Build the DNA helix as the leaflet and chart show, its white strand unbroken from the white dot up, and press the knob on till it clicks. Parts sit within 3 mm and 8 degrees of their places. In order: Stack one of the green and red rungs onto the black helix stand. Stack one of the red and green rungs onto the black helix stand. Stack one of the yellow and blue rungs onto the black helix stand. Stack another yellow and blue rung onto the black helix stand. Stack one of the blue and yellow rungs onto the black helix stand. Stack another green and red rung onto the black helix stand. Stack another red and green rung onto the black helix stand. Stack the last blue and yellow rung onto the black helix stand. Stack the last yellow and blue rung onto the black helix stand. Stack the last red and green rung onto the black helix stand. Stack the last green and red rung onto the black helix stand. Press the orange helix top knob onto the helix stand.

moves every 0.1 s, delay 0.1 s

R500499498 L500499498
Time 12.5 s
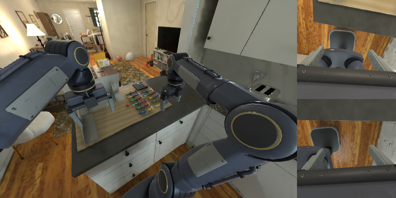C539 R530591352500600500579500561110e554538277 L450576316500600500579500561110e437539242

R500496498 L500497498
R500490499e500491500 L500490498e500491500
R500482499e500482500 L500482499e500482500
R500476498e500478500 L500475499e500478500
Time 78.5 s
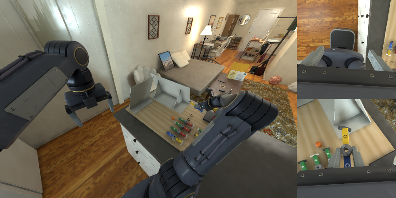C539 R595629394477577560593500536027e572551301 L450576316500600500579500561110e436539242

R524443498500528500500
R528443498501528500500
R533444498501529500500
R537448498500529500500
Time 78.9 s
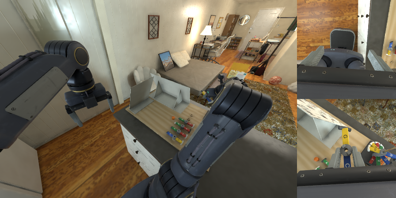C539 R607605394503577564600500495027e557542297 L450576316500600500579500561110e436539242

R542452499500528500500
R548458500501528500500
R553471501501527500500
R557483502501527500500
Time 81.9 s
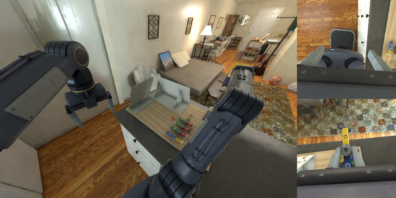C539 R644596396545577545571500430027e568551307 L450576316500600500579500561110e436539242

R500527499501514500500
R499532499501516500500
R499534499500518500500
R499535499500518500500
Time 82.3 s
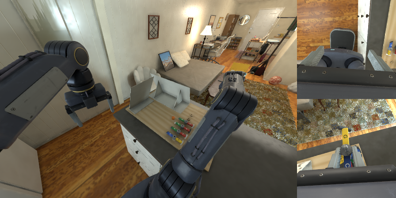C539 R644607396552577536557500418027e567552311 L450576316500600500579500561110e436539242

R499534499501518500500
R499534499501517500500
R500532499500515500500
R499528499500512500500e504515516
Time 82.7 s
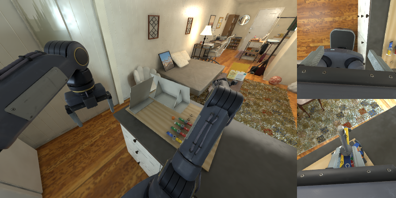C539 R644623395561577520532500405027e567557320 L450576316500600500579500561110e436539242

R499523499501507500500
R499519499
R499513499
R499508499500500500500
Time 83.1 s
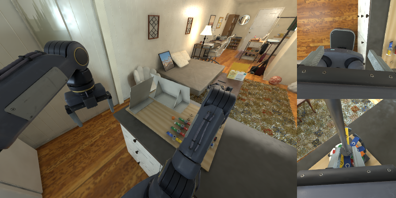C539 R644634395563577513521500402027e568562325 L450576316500600500579500561110e436539242

R499505499
R499504499
hold
R499500499
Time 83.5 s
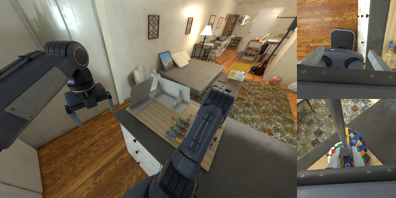C539 R644637395563577513521500402027e568563326 L450576316500600500579500561110e436539242

hold
hold
R499500499500500501517
hold
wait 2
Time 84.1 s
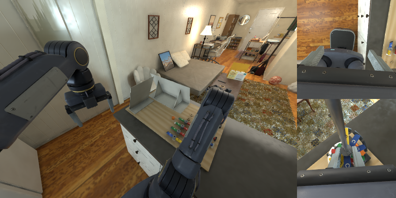C539 R644637395562577513520500402027e568563326 L450576316500600500579500561110e436539242

R500500499
hold
R496495497
R488489495
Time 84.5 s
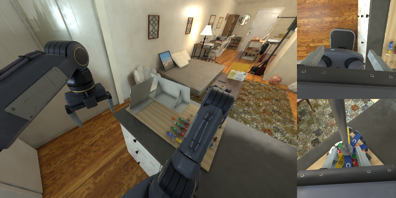C539 R644637395562577513521500402044e568563326 L450576316500600500579500561110e436539242

R478484492500504499500
R468481487500510499500
R461487479500518500500
R458498467500524500500
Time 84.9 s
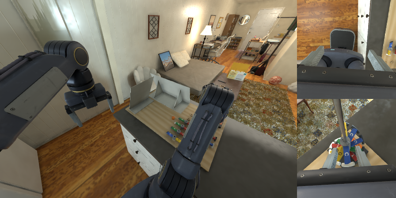C539 R635632393563577509514500401044e563557323 L450576316500600500579500561110e436539242

R461512458500527500500
R466523455500529500500
R470532454500529500500e498503505
R474538456500529500500
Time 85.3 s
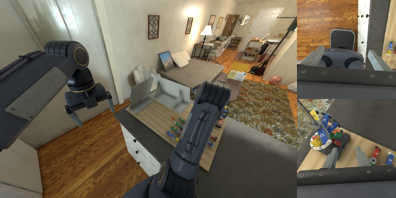C539 R619636377563577486477500403044e556553322 L450576316500600500579500561110e436539242

R479538461500527500500
R482535469500523501500
R487528478500517501500
R492519485499511500500
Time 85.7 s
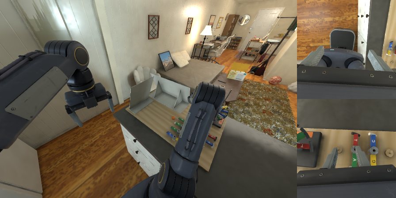C539 R609651362553577463442501418044e557556326 L450576316500600500579500561110e436539242

R495511491500507500500
hold
hold
hold
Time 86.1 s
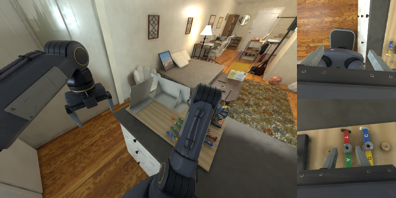C539 R607657358548577457433501426044e557559329 L450576316500600500579500561110e436539242

R504509495
R507519491499499501500
R506521491
R503517495500500500500
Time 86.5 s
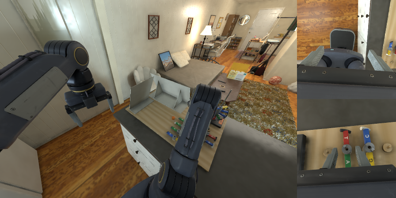C539 R609661356548577457434500425044e558561330 L450576316500600500579500561110e436539242

R501511498
R500507498500500500460
R500503499500500500460
R500500499500500500460
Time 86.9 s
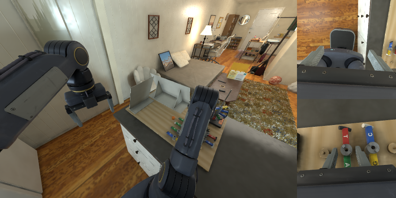C539 R610667355548577457434499425044e559564333 L450576316500600500579500561110e436539242

hold
hold
R500499498501500500472
R500498498
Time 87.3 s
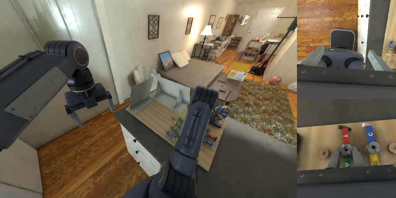C539 R610667355548577457434499425027e559564333 L450576316500600500579500561110e436539242

R500493498
R500486499
R500476499500498500500
R502465499500495500500
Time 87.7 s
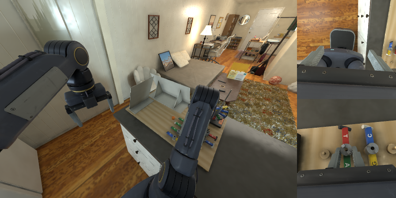C539 R610665355548577457434500425027e558562331 L450576316500600500579500561110e436539242

R507452500500489500500e497475472
R513444503500482500500
R517441504500478500500
R518441506500476499500
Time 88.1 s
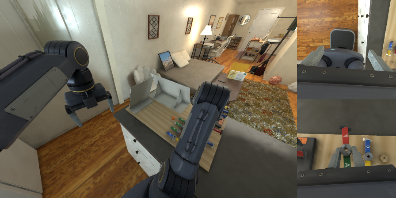C539 R613646356554577466447500416027e557552320 L450576316500600500579500561110e436539242

R520442509500475499500
R520443512499474500500
R521443514500473500500
R522443516500473500500
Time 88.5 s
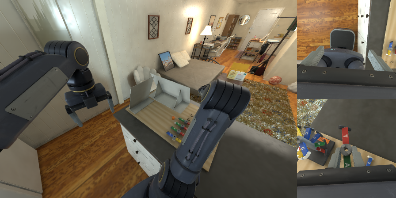C539 R621621361563577487481499402027e553543304 L450576316500600500579500561110e436539242

R523445520500472499500
R524447524500471499500
R524453529500472500500
R526456535500472500500
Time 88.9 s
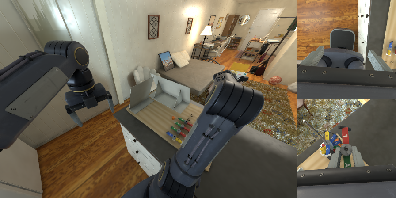C539 R631598370562577514522499402027e552540297 L450576316500600500579500561110e436539242

R525467542500472499500
R523478546501472499500
R516498539501477499500
R510512528500482499500
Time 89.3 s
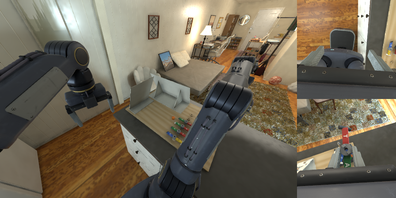C539 R641584388552577537559500419027e558546308 L450576316500600500579500561110e436539242

R504515514500490500500
R501511503
R499506498500499500500
hold
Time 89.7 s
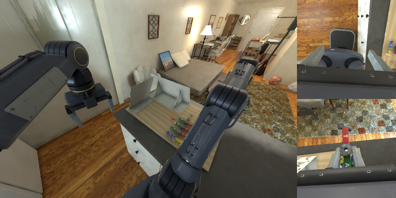C539 R644589396545577546572500430027e563550312 L450576316500600500579500561110e436539242

hold
hold
hold
R499500497501501500500
R499502497
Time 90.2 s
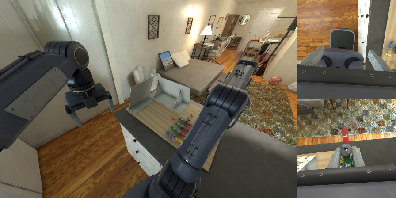C539 R644590396545577546572499430027e563550312 L450576316500600500579500561110e436539242

R499503498
R500504498
R500505498
R500505498
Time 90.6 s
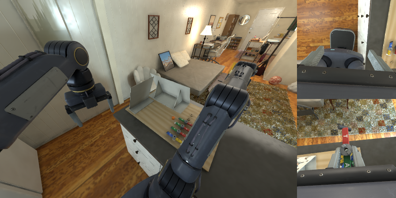C539 R643592395545577546571500430027e562550312 L450576316500600500579500561110e436539242

R500504498
R500504498
R500505498
R499505498
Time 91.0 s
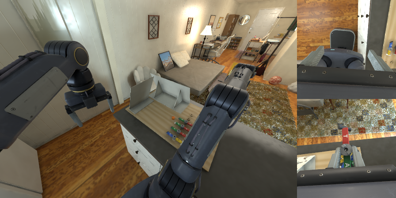C539 R644594395545577546571500430027e562550312 L450576316500600500579500561110e436539242

R499504498
R500503498
hold
hold
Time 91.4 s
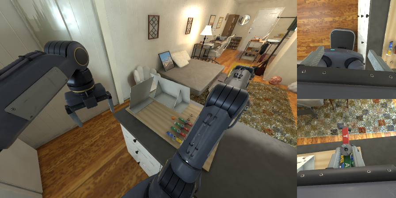C539 R644597395545577546571500430027e562550312 L450576316500600500579500561110e436539242

hold
R499512499500499500500
R499528499500498500500e505502499
R500542499500498500500
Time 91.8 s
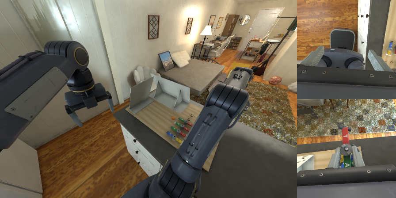C539 R644600395545577546572500431027e562550312 L450576316500600500579500561110e436539242

R500549498500498500500
R499548498500498500500
R499542498500498500500
R500530499
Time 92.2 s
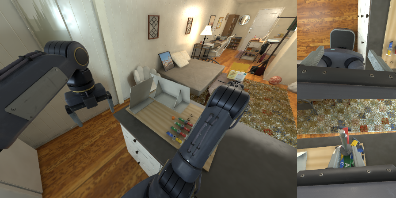C539 R644620395543577547574500433027e565552313 L450576316500600500579500561110e436539242

R499522498
R499513498
R499508499
R500505499
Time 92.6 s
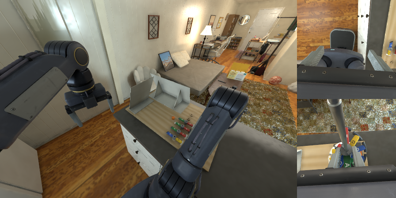C539 R643630395543577548574500433027e567554315 L450576316500600500579500561110e436539242

R500503499
hold
R499500498
hold
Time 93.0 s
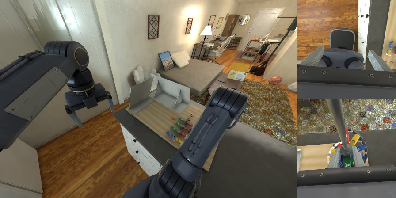C539 R644631395543577548574500433027e568555316 L450576316500600500579500561110e436539242

hold
R500500499500500501517
hold
hold
hold
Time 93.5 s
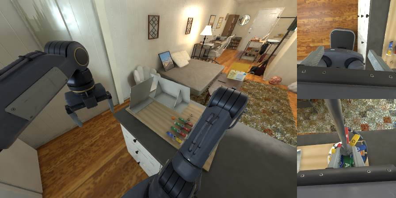C539 R644631395543577548574500433029e568555316 L450576316500600500579500561110e436539242

hold
hold
R499497497
R495493492
R489487486500499500500
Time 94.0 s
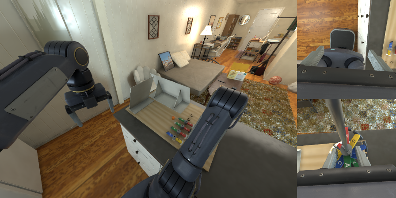C539 R643631395543577548574500433044e568555315 L450576316500600500579500561110e436539242

R482482479498495502500
R476479475495489504500
R469481473491483506500
R461485472489478507500
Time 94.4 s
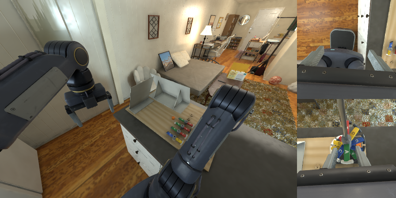C539 R637625388537579548579500439044e563548308 L450576316500600500579500561110e436539242

R456493474489476506500
R451501475489475505500
R449509478490474504500
R448515480492474503500
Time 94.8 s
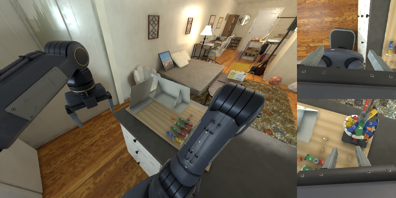C539 R618621377515589543595499469044e557542300 L450576316500600500579500561110e436539242

R447521482495473501500
R449525483498473500500
R450527484501473501500
R452528485504474502500
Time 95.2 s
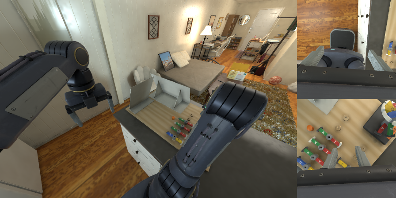C539 R597630369497592539600499508044e551539295 L450576316500600500579500561110e436539242

R455529486507474503500
R457529487508475504500
R458530487510475505500
R461529486511476506500
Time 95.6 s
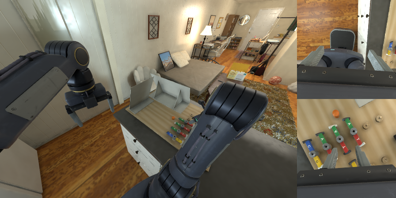C539 R577643364478588542589501545044e551539295 L450576316500600500579500561110e436539242

R469525488509480507500
R475521490507483507500
R483515493505488505500
R490510495504493503500e514508505
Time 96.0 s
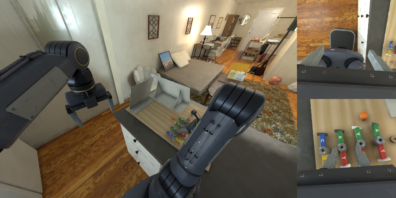C539 R563654359457579543572501570044e558543301 L450576316500600500579500561110e436539242

R495504496502496501500
hold
hold
hold
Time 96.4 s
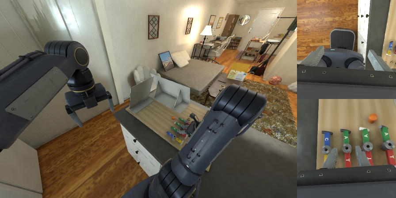C539 R560657358452577543567500575044e562545302 L450576316500600500579500561110e436539242

R496509502
R492518506
R493521506
R496517502
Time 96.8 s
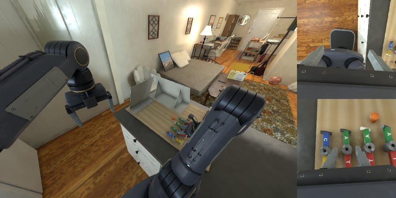C539 R559661360452577543567500575044e564547304 L450576316500600500579500561110e436539242

R498511499
R499506499500500500460
R500502499500500500460
R500501499500500500460
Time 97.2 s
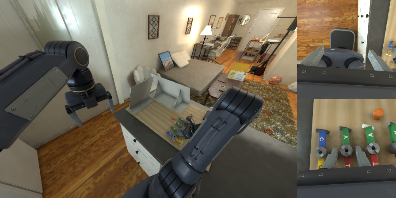C539 R557667360452577542566500575044e568551307 L450576316500600500579500561110e436539242

R500499498500500500461
hold
R500499499
R500499499
R500494499
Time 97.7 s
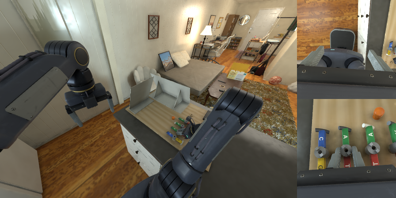C539 R558667360452577542566500575027e568551307 L450576316500600500579500561110e436539242

R500486499
R500474499
R503464500501502500500
R512455505501505500500
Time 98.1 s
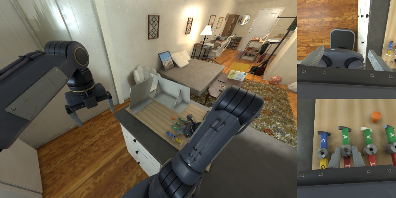C539 R558661360452577542567500575027e564547304 L450576316500600500579500561110e436539242

R522449510500507501500
R530447514500510501500
R534449515500512500500
R538451516500514500500
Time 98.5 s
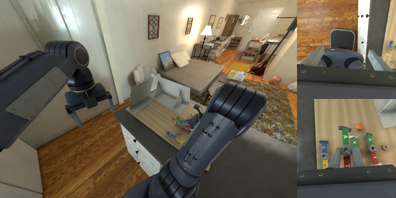C539 R566641365457577547574501567027e554540297 L450576316500600500579500561110e436539242

R540453517501516500500
R542455518501518500500
R544456518501519500500
R546458519500520500500
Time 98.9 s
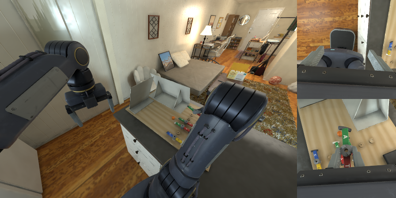C539 R583621373469577556588500548027e550539294 L450576316500600500579500561110e436539242

R548461519500521500500
R550463519501521500500
R551465519501520499500
R553468519501520499500
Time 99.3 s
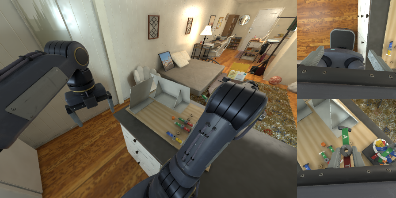C539 R604604381486577563598501520027e553540296 L450576316500600500579500561110e436539242

R555471519501520500500
R556474519501520500500e530520519
R555478518500518500500e533525522
R548485514501514499500
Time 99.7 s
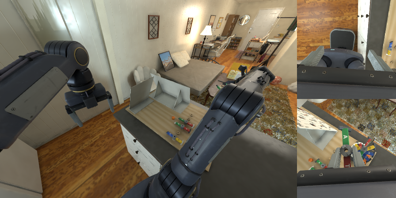C539 R627592390505577564600501492027e563546303 L450576316500600500579500561110e436539242

R537492511501510499500
R521499506501506499500
R507504501
R500504499
